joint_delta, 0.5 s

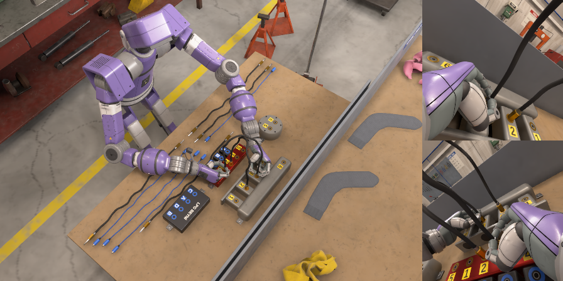R joints 44 30 -26 94 56 -30 55, 595 -77 66, 24 89 -39, 96 -26 -2, 0, tips 18 38 105, 19 56 108, 6 45 64, -10 43 57. L joints 87 16 -81 51 68 -3 77, 725 -37 72, 24 -89 -39, -96 -27 2, 0, tips 18 -38 104, 19 -56 106, 7 -45 64, -10 -43 56. Torso joints 444. Base. Camera 1137 -776 1639, -36 41 -84, 77 64 -3

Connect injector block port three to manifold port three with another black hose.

R481516517530481494513517t499488501i498512500m500499509r500497508 L425519652567360431504517t499512502i498487501m500502511r500503509 B500500500
